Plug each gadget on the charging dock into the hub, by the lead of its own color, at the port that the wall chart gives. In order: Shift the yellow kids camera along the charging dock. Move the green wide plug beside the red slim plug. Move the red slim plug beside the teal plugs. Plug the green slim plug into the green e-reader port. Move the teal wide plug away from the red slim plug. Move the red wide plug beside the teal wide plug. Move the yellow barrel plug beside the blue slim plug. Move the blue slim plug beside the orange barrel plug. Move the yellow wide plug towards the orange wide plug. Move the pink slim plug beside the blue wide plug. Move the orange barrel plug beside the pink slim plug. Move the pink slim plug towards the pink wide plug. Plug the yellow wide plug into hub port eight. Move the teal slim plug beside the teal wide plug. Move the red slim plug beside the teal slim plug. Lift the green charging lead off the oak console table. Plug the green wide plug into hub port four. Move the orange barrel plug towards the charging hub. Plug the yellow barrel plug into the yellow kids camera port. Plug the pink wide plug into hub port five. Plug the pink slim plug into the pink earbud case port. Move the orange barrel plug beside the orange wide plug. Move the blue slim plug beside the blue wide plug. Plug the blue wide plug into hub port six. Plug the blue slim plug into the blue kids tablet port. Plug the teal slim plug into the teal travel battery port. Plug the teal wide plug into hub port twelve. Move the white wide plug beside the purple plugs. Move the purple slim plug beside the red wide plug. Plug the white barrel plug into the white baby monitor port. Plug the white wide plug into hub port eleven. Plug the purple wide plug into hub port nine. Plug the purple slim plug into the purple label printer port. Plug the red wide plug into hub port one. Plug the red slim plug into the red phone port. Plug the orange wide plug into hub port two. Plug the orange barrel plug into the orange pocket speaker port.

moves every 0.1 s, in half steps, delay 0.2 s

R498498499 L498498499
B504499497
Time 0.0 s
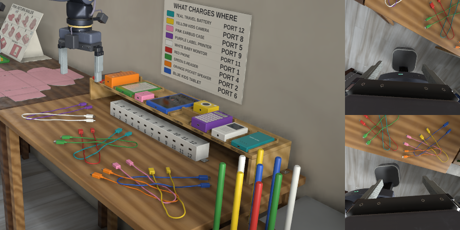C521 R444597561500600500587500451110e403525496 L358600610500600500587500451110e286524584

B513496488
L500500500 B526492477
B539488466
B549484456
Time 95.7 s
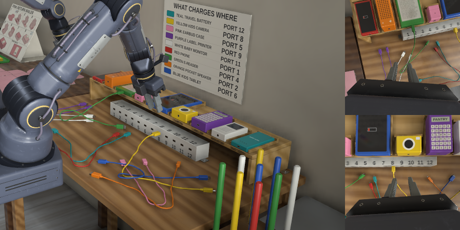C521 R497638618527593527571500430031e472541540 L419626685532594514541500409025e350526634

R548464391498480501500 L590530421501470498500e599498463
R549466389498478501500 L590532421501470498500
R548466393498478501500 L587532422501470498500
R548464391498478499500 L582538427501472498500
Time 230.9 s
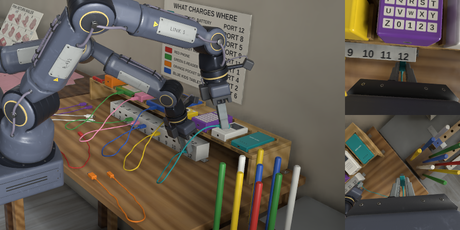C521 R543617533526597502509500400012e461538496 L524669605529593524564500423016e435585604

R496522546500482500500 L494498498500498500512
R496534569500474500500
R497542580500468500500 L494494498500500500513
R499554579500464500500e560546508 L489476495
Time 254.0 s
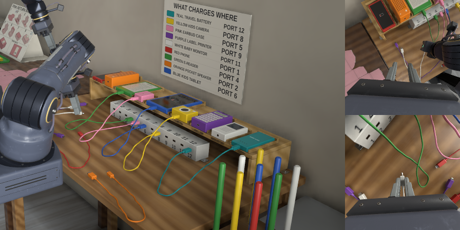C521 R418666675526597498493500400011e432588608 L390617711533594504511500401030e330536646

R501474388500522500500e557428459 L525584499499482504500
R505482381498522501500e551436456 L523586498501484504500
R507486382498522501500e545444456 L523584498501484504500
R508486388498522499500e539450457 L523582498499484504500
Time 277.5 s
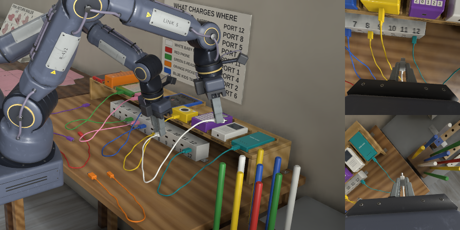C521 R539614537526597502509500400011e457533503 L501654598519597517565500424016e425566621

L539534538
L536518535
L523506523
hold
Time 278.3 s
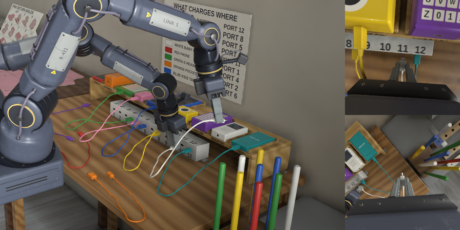C521 R539614536526597502509500400011e457533503 L513668609520596517564500424016e432582621

hold
L496498501
R495496503 L495498503
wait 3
L504498507
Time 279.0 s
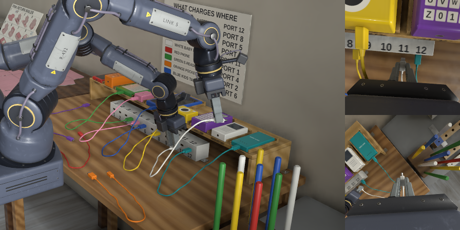C521 R539614537526597502509500400011e457533503 L513668609520596517565500424016e432582621

L511500513
L512500516
L511498513
L511498513
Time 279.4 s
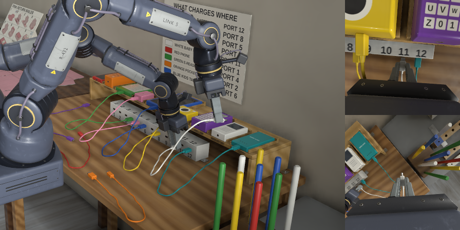C521 R539614537526597502509500400011e457533503 L515669611520597517565500424016e432583621

L515500514
L518500519
L521500522
hold
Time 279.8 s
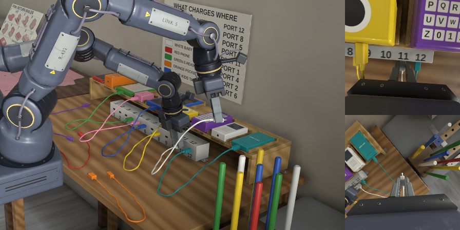C521 R539614537526597502509500400011e457533503 L517668612519597516565500424016e433586620

hold
L504500507
L496500501e494488515
L494500498e495490511
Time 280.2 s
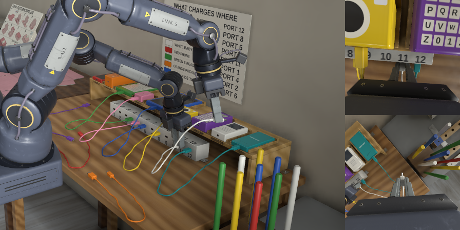C521 R539614537526597502509500400011e457533503 L517668613518597516564501423016e434589619

hold
hold
hold
hold
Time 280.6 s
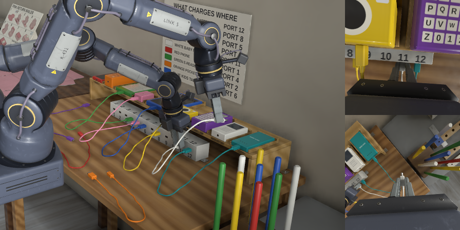C521 R539614537526597502509500400011e457533503 L517668613520596517564500424016e433586621

L496498501500500500512
hold
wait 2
L494498498
L496498499
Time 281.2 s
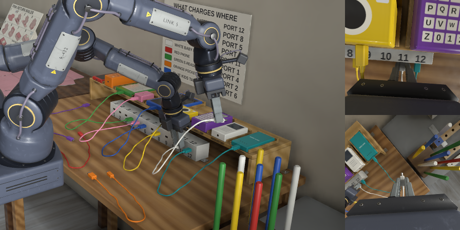C521 R539614537526597502509500400011e457533503 L517668613521596517564500423017e433586621

L496494499
L493476496
L488452491
L483428487
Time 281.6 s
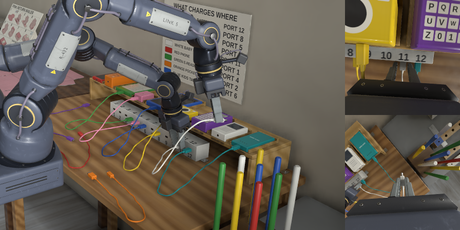C521 R539614537526597502509500400011e457533503 L517668613520596517564500424028e433586621

R495500503 L475414485
R492508523500492500500 L464408496
R485520546500484500500 L450420515500498500500
R480532567500476500500 L432446550502496499500e445434556
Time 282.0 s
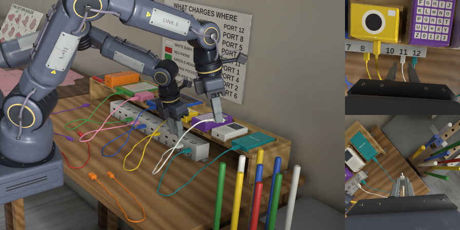C521 R539614537526597502509500400011e457533503 L514655610521596517564500423028e429576622

R477538579500472500500 L419474577503496497500
R477538585500470500500 L413492590503496497500
R476542587500470500500 L410496594503496497500
R479550584500470500500 L410498594503496497500e424458560
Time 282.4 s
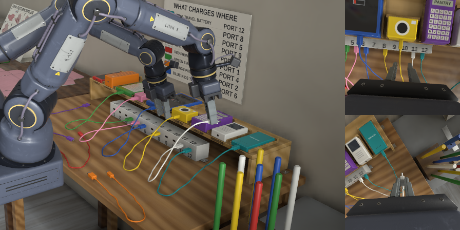C521 R536621549525597506524500403011e461535505 L501643619522596519566500425028e418561633

R482556580500468500500 L412498594503496497500e423464554
R490572582502464501500 L410500596505496497500e421466547
R496582582502464501500 L410498596505496497500e421468541
R507574572500472500500 L413498592503496497500e422474535
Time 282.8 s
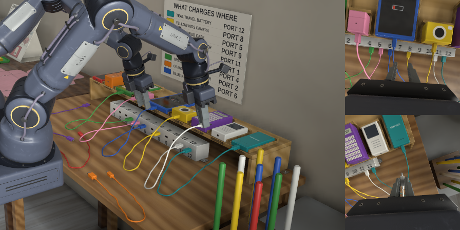C521 R532631567523597511545499411011e470540509 L483643638524595521568499426028e402551645

R520558563501480498500 L410498594503494497500e419476530
R532534550501490498500 L411500590505496497500e425480523
R535518539 L411498592505496497500e424482521
R523506521 L412498594503496497500
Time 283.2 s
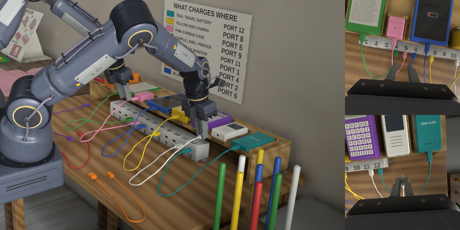C521 R534647583519597516563500422011e483551518 L465643658526593525570499429028e385544652

R507500506 L413500592503496497500
L413500592505496497500
L410498594505496497500
L412498594503494497500
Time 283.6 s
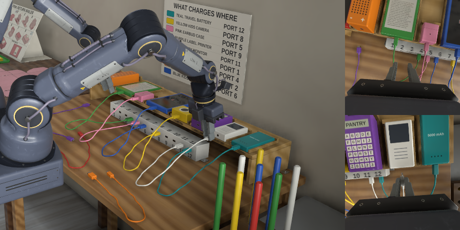C521 R540649588519597516564500423011e487556522 L447643678528592528572500430028e369541656

L412500594503494497500
L413500592505496495500e439510510
L415500591505496495500
L424516581505496497500
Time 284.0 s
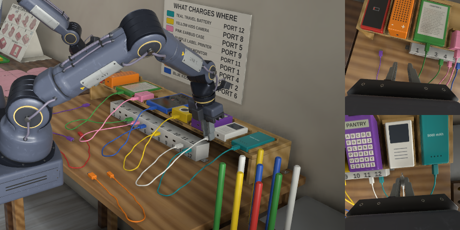C521 R540649588519597516564500423011e487556522 L429643698529590531574500433028e355540657

R500498500 L437538566505496497500
L460564539505496495500
L480576519505494497500
L495574503505496497500
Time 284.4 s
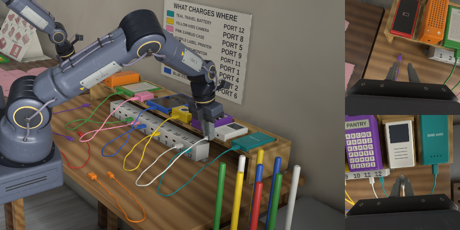C521 R540649588520597516564500423011e487556522 L413647715530588535576500435028e346544661

L501558498
L499532496
hold
hold
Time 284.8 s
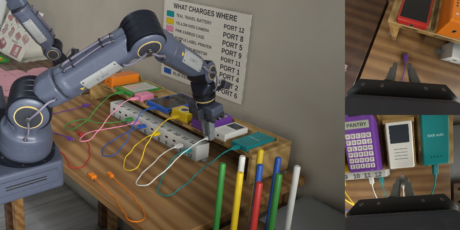C521 R540649588520597516564500423011e487556522 L411662717531587539578500437028e357548665

hold
hold
R501500498 L501500498
R501500496
hold
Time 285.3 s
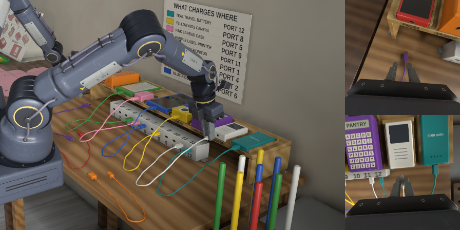C521 R540649588519597516564500423011e487556522 L411663717531587539578500437028e359548665

hold
hold
R505498505
R514496510
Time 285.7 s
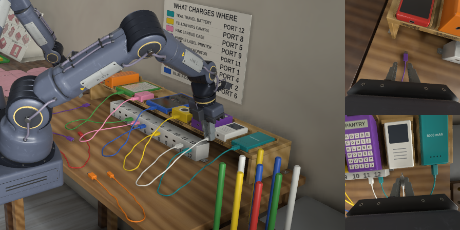C521 R540649588519597516564500423011e487557522 L411664717531587539578500437028e360548665

R517498513
R515498512
R513498512
R517500515
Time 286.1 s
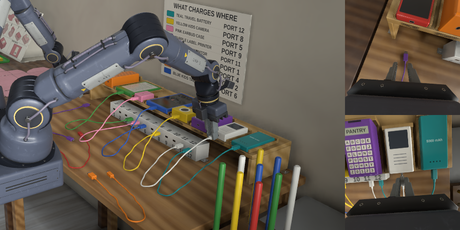C521 R543649590519597516564500423011e489558523 L411664717531587539578500437028e360548665

R520500518 L501500498
R522500518
R517500515
R515500512
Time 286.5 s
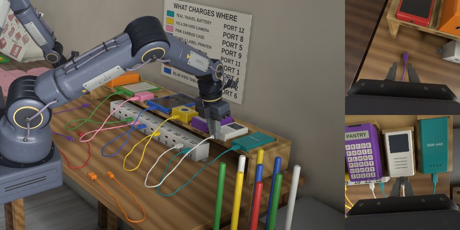C521 R544649591518597514564500423011e490561526 L411663717531587539578500437028e360548665

R507498506
R500498500
R499498498
R498498499
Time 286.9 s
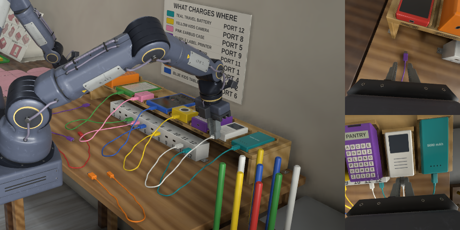C521 R545649591518597515564500423011e490561526 L411664717531587539578500437028e360548665

hold
hold
L513516506
L525534513
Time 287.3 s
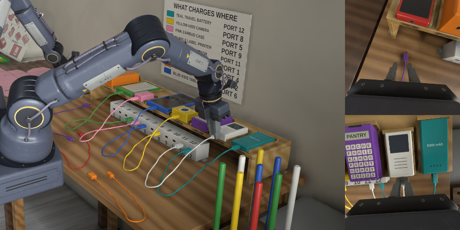C521 R545649591519597515564500423011e490560526 L411664717531587539578500437028e360548665

L529542514
L523538515
L517532513501502498500
L511528511
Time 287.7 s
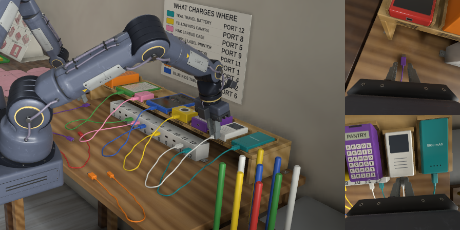C521 R545649591519597516564500423011e490560525 L416670720531587539578500437028e367552667

L504516507
hold
hold
L499498498500500500472
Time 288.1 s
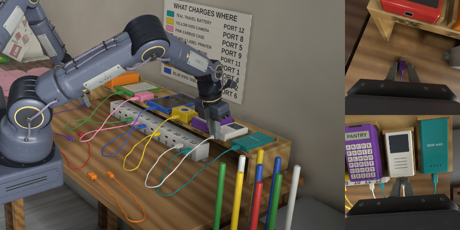C521 R545649591519597516564500423011e489560525 L419676722532587538577500436028e373557669

hold
hold
hold
hold
hold
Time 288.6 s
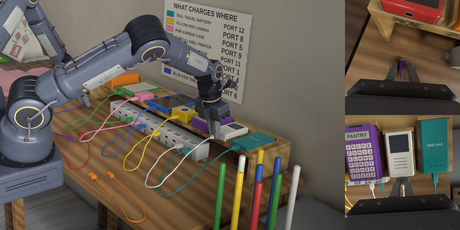C521 R545649591519597516564500423011e490560525 L419675722532587538577500436028e372557669

hold
hold
R498498499500498500512
hold
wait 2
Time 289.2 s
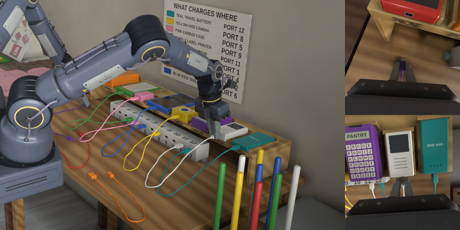C521 R545649591519597516564500424011e490560525 L419675722532587538577500436016e372557669

hold
R499498498
R493486496
R485466494500502500500e489484487
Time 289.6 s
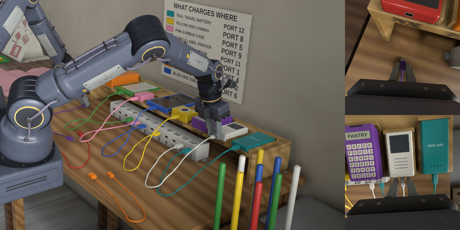C521 R544649592519597516565500424023e490560525 L419675722532587538577500436016e372557669

R460458502500510500500
R424466514500520500500
R392482533500526500503
R380492538500532500500
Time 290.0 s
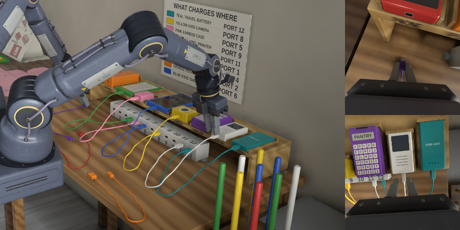C521 R541644591520597515562500422023e487556524 L419675722532587538577500436016e372557669

R377498541500534500500
R377500541500534500500e467468545
R377500541500534500500e470476548
R377500541500534500500e469480554
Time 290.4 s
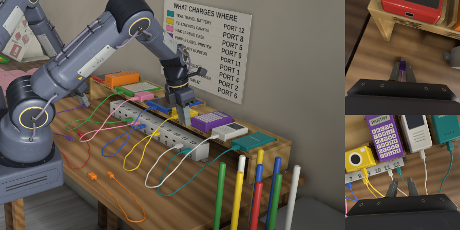C521 R517642599523597511544500410026e478545530 L418675722532587538577500436016e372557669

R377500541500534500500e467486559
R372500542500534500500e466490565
R373500540500534500500e465494567
R377500539502534501500
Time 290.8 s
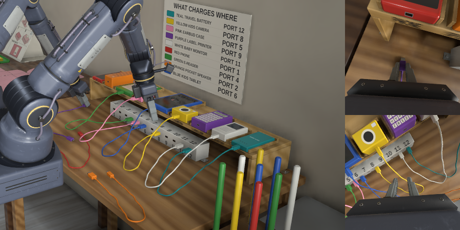C521 R491642608525597505521499402026e471540541 L419675722532587538577500436016e373557669

R377500541502534501500
R374500543500534500500
R376500543499534502500
R377500541499534502500
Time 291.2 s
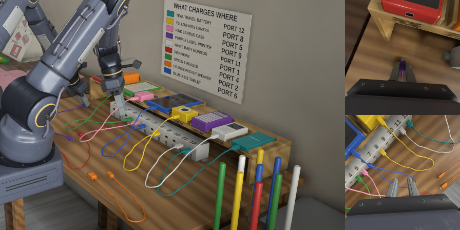C521 R465642617526597499497500400026e462539556 L418675722532587538577500436016e372557669

R377502539502534501500e445518572
R375502541502534501500e439522571
R382508538500534500500e435526569
R391520535500534500500e436532568
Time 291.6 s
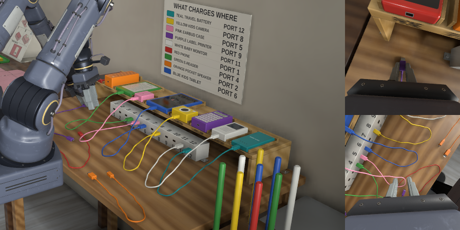C521 R439643627525597492472500404026e450541572 L418675722532587538577500436016e372557669

R418544525500534500500
R457570513502530501500
R482580504502526501500
R496570499502520501500
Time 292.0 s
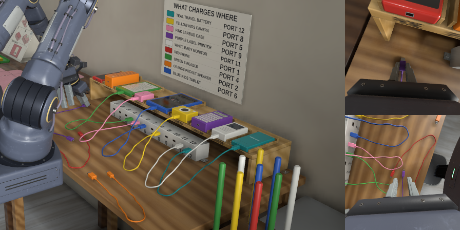C521 R417647634523596486449499414026e437548586 L418675722532587538577499436016e373557669

R501548498502512501500
R501522498
hold
R499498498500500500500
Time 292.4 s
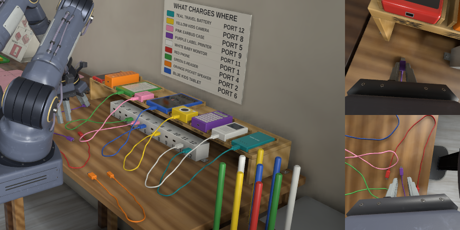C521 R415662635520596483437500422026e434555593 L418675722532587538577500436016e373557669

hold
hold
R510520492500502500500
R518540488e494512509
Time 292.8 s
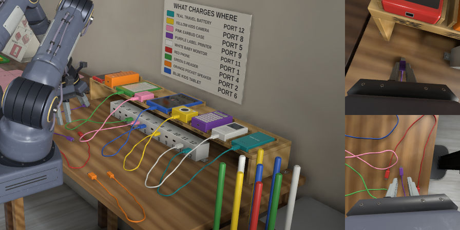C521 R415663635520596483437500423026e434556593 L418675722532587538577500436016e373557669

R520548487500502500500e483512510
R516544488500502500500e476508510
R513538489e476508510
R508532492e476508510
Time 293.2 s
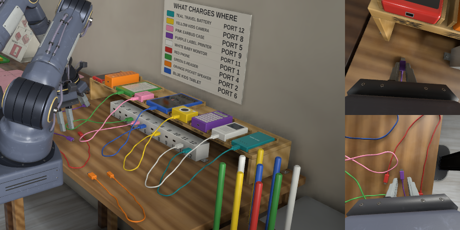C521 R418669634520596483436500423026e432557595 L418675722532587538577500436016e372557669

R504518495e484506506
R501506496
hold
R501498498502500501474
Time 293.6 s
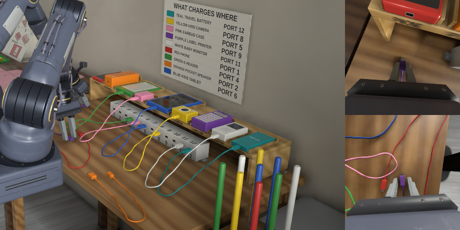C521 R420676632520596482435499424026e428559597 L418675722532587538577500436016e373557669

hold
hold
hold
hold
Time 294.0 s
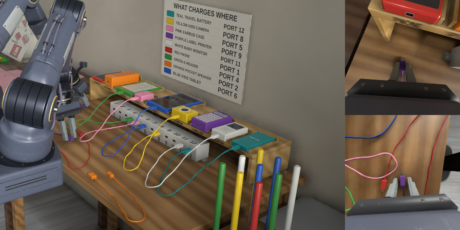C521 R420676632520597483435500424025e428559596 L418675722532587538577500436016e373557669

hold
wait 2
R500474494500496500500 L492476492e469488500
R500446492500492500500 L484452483e439474496
R501420490500490500500 L476428475e417460486
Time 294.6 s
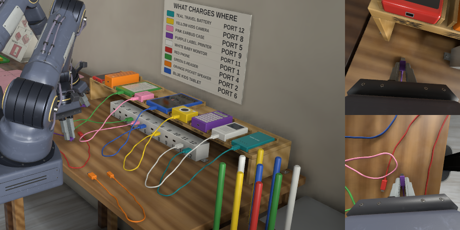C521 R420676632520597483435500424012e428559596 L418675722532587538577500436016e373557669

R501412488500488500500 L473420468500502500500e415458477
R504404486500486500500 L475414464e418454465
R509406482498486499500 L478416459500502500500e431456458
R522406471498484499500 L481410447500502500500
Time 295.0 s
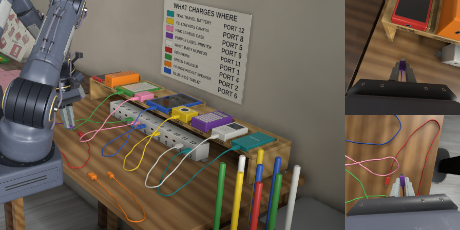C521 R420662631521597485441500419012e430549589 L414662718532586538577500436016e358549666

R536410458500482500500 L482406435500504500500
R550414445500482500500 L486404424
R560420440500482500500 L489406420500504500500
R563424436498482499500 L491406419
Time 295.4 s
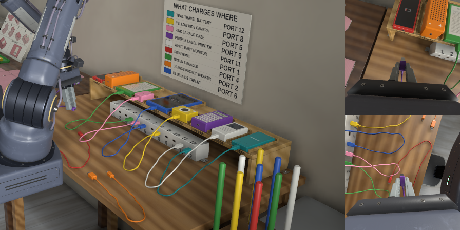C521 R424643626522597487451500413012e434538575 L410644708533586538576500435016e345538654

R563424436498482499500 L492408417
R560426438498482499500 L503414414500504500500
R562428438500482500500 L517426407
R567436435501484498500 L539450403498504499500
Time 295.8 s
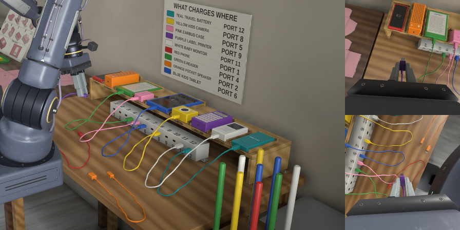C521 R437626613524597490463500407012e441528554 L407625692534586538575500434016e336527633

R577448432501484498500 L558470400
R583468429498484499500 L569484399498504499500
R587484430498484499500 L571490399
R590490429500486500500 L573490400500504500500
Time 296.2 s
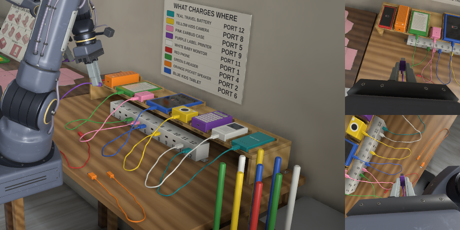C521 R451613600525597494475501403012e443524532 L414613672534586537573500432016e332524621

R590492429500486500500 L573490400500504500500
R590494427499486498500 L573490400
R590494429499484498500 L570492401498502499500e582522570
R590494429500484500500 L574498402500504500500e603526563
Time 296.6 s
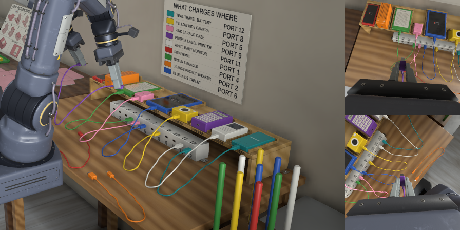C521 R470610585525597497486500401012e442524516 L429611651535587536571501430016e338526631

R591494432500486500500 L577508407501504498500e620526545
R595496435501486498500 L582526412501504498500e633530528
R597500441501484498500 L581540423e636534512
R601502449500484500500 L584552428500504500500
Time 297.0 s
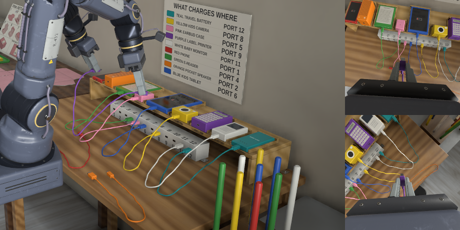C521 R489610570525597499496500400012e439525507 L445611631536586535570501428016e359531644

R601504457498484499500 L582554433
R600506459499484498500 L579558439499504498500
R596506460501486498500 L579562447499504498500
R584504465501488498500 L574578472e590560483
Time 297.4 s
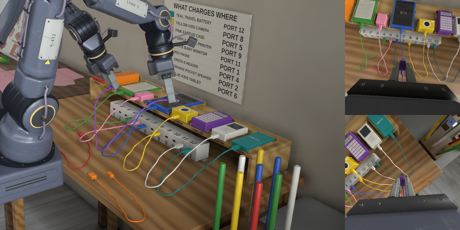C521 R511610559525597502508500400012e442525509 L463622615536587535568501427016e388539643

R563502474501490498500 L566592501500504500500e575566498
R530500488 L553600527e558566509
R507498498 L546600537499504498500e546566513
L544602543499504498500e542568513
